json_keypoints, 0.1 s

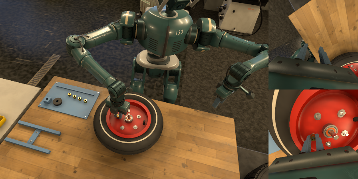R 471 -212 80, -1 1 -100, 37 93 0, 16. L 418 269 195, 0 -1 -100, 63 -78 1, 39. Base. Camera 981 -126 894, -65 -2 -76, -8 100 5
{"right": {"points": [471.6, -212.9, 200.0, 464.3, -229.1, 80.0, 477.5, -195.5, 80.1]}, "left": {"points": [417.8, 270.6, 314.9, 436.2, 246.1, 195.2, 398.9, 291.9, 194.7]}, "base": [0.0, 0.0, 0.000]}

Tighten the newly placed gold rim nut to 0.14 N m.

{"right": {"points": [470.2, -212.8, 200.1, 462.1, -218.4, 80.1, 477.7, -205.3, 80.1]}, "left": {"points": [418.0, 270.8, 315.0, 436.4, 246.2, 195.3, 399.2, 292.0, 194.8]}, "base": [0.1, 0.0, 0.000]}
